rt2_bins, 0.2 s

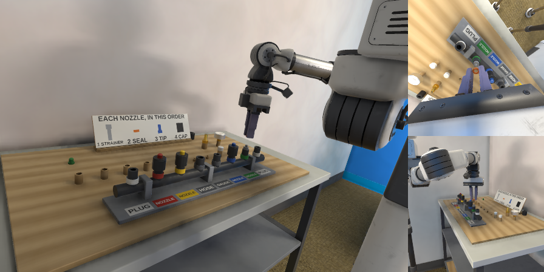R 530 -51 142, 0 -1 -100, -88 48 0, 15. Base. Camera 76 496 312, 74 -61 -28, -60 -79 14

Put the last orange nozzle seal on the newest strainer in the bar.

0 128 128 117 128 128 128 230 128 128 128
